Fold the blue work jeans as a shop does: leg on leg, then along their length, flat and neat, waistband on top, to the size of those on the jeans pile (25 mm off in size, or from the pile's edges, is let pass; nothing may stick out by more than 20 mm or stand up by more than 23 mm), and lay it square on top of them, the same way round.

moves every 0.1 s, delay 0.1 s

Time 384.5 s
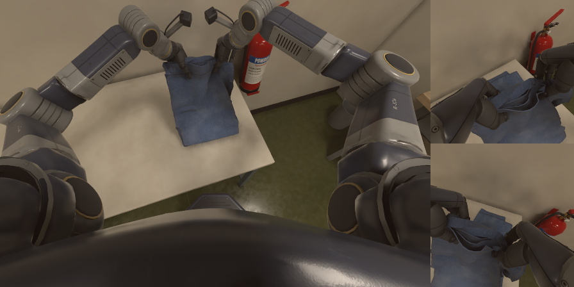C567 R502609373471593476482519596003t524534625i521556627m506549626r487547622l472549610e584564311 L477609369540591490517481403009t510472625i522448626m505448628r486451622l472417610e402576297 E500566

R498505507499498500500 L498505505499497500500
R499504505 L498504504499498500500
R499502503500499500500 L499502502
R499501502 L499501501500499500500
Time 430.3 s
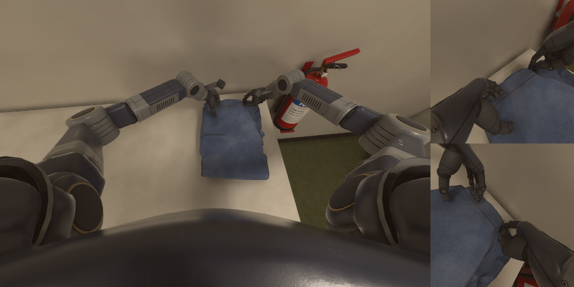C567 R545657361495597478457518588000t532578595i529610621m505540564r490538559l478537555e605585289 L502656361530591473483477404064t515493625i521414626m504414625r487413622l472411609e420594300 E500566

R506495499500499500500
R508492499
R508490499
R507488499 Lr499500500
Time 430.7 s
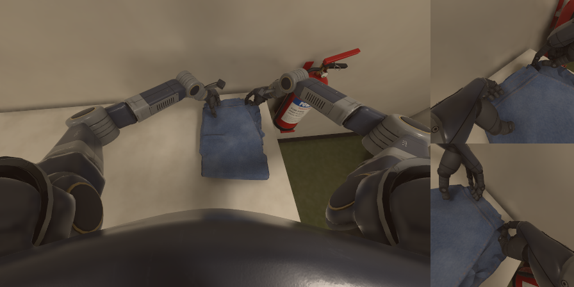C567 R548655361496597478456518588000t532578595i529609622m505540564r490538559l478537555e607584287 L502656361530591473483477404064t515493625i521414625m504414625r488413621l472411609e420594300 E500566

R506486498i500501500
R505486498
R503486497 Lr500499500
R502486497i500501499 Li499498500
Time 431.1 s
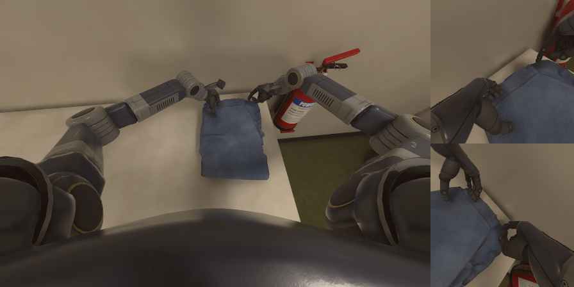C567 R551649361495597478456518588000t532578595i529609622m505540564r490538559l478537555e609582286 L502656361530591473483477404064t515493625i521414625m504414625r488413621l472411609e420594300 E500566

R502486498 Lr500499501
R502488498e504492500 Lm499497500
R500491498
R499494498 Lr500501500
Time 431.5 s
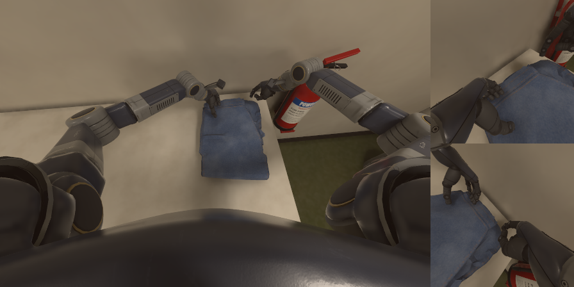C567 R552643360495597478456518588000t532578595i529610621m505540564r490538559l478537555e611579285 L502655361530591473483477404064t515493625i521413625m504414625r488412622l472411609e420594300 E500566

R499497499
Li500498500
hold
Lm500498501r500500499
hold
R497499500
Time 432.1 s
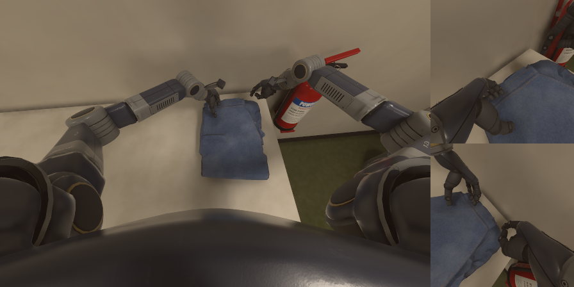C567 R552642360496597478456518588000t532578595i529610621m505540564r490538559l478537555e611578285 L502655361530591473483477404065t515493625i521413625m504413625r488413622l472411609e420593300 E500566

R494499500
R489500501 Lr500500501
R485501502
R484502503501500500500 Lm500498500
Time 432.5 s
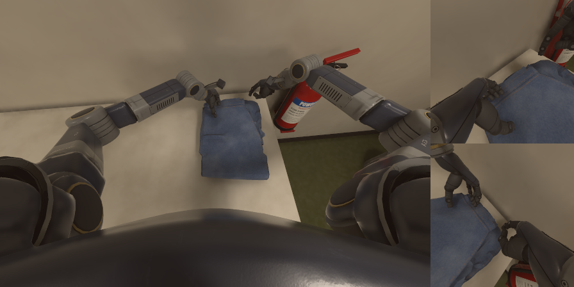C567 R549642360495597478456518588000t532578595i529610621m505540564r490538559l478537555e610578286 L502655361530591473483477404064t515493625i521413625m504413626r488413621l472411609e420593300 E500566

R483503502
R483504502
R483506502e491501510
R488509501e493502507
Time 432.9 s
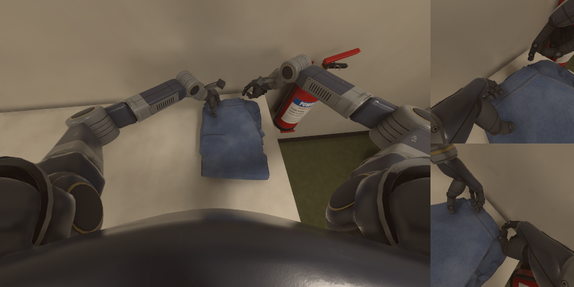C567 R541644362495598479456517588000t532578595i529610621m505540564r490538559l478537555e606579291 L502655361530591473483477404064t515493625i521413625m504413625r488413622l472411609e420593300 E500566

R495511500e495505503
R498510499e496505501 Lr500500499
R500507499
R500504499
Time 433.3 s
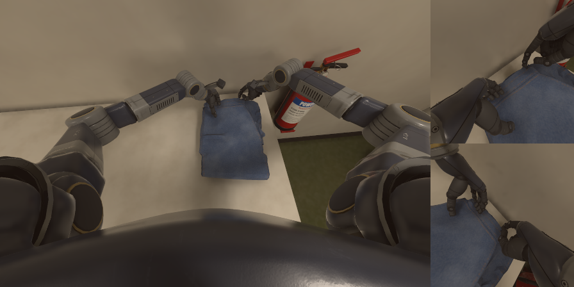C567 R539648362495598479456517588000t532578595i529610621m505540564r490538559l478537555e605580292 L502655361530591473483477404064t515493625i521413625m504413625r488413622l472411609e420593300 E500566

Lm500497500
Lr500500501
hold
hold
R500502499 Lm500498500
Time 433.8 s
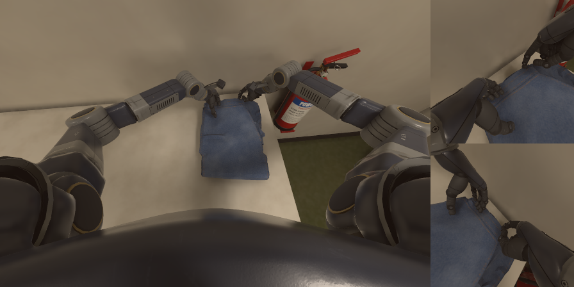C567 R539649362495598479456517588000t532578595i529610621m505540564r490538559l478537555e604581292 L502655361530591473483477404065t515493625i521413625m504413625r488413622l472411609e420593300 E500566

R500504499
R500505500
R499505500
R499505499
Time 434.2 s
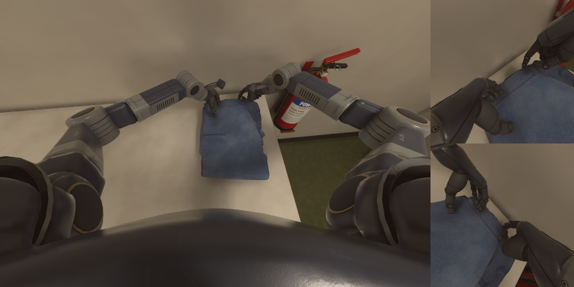C567 R539651362495598479456517588000t532578595i529610621m505540564r490538559l478537555e604582292 L502655361530591473483477404065t515493625i521413625m504413625r488413622l472411609e420593300 E500566

R499505499 Lm500498501r500500499
R500505500500501500500
R500506500
R500506499500500500500 Li500499501r499501500
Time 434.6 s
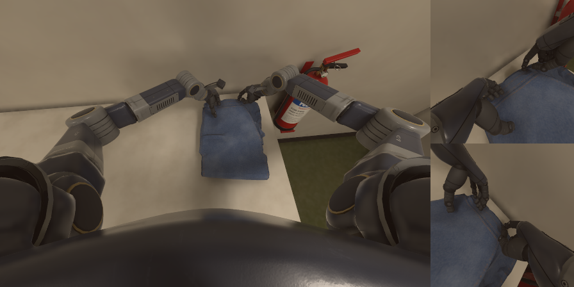C567 R539654362495598479457517589000t532578595i529610621m505540564r490538559l478537555e603584292 L502655361530591473483477404065t515493625i521413625m504413625r488413621l472411609e420593300 E500566

R500505499 Lr500500501
R500505500
R499505500i500499501 Li500499500
R499506499i499499501
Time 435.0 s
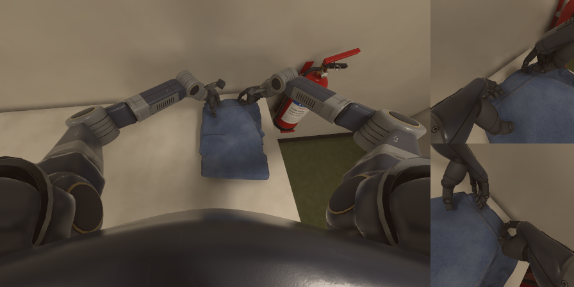C567 R539656363495598479457517588000t532578595i529610621m505540564r490538559l478537555e603585291 L502655361530591473483477404065t515493625i521413626m504413625r488413622l472411609e420593300 E500566

R500506499 Li500499499
R500507499
R500508499
hold
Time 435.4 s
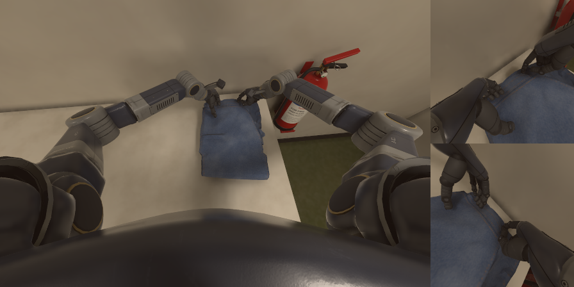C567 R539657363494598480456516589000t532578595i529610621m505540564r490538559l478537555e602586291 L502655361530591473484477404065t515493625i521413625m504413626r488413622l472411609e420594301 E500566

Lm499499500r500501499
R500500499499500499500 L500500500500500500500i499500500
hold
hold
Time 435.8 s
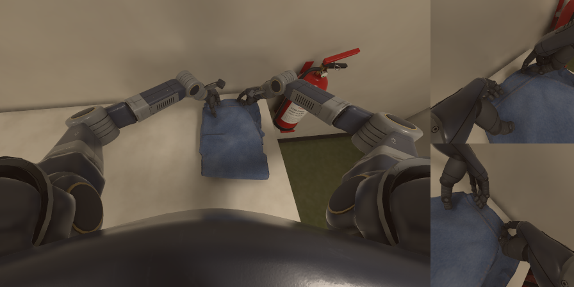C567 R539657363494598481456514589000t532578595i529610622m505540564r490538559l478537555e602586291 L502655361530591474484478404065t515493625i521413625m504413625r488413621l472411609e420593300 E500566

hold
Lr500499501
hold
R500501498498500499500i499499500 Li500499500
R500499498
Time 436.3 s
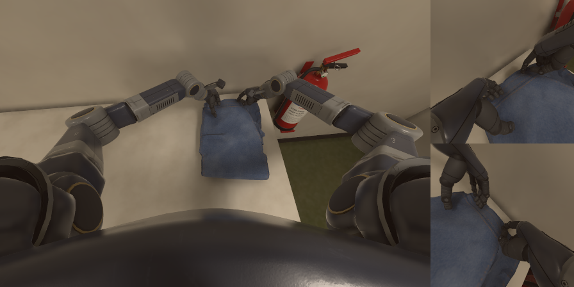C567 R539657363494598480456515589000t532578595i529610621m505540564r490538559l478537555e602586291 L502655361530591473483478404064t515493625i521413625m504413625r488413622l472411609e420594300 E500566

R500495498498500498500
R500491499497500498500
R500487499 Lm500498500
R500485499499500499500i499498501
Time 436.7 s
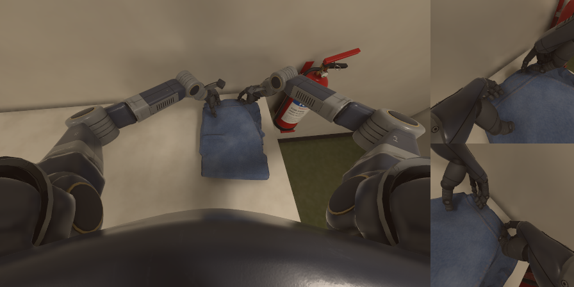C567 R539654363495597477457518588000t532578595i528610621m505540564r490538559l478537555e602584292 L502655361530591473483478404064t515493625i521414625m504413625r488413622l472411609e420593300 E500566

R501484499499500499500
R501484498i501500500
R502485497
R502487495 Lm501499500
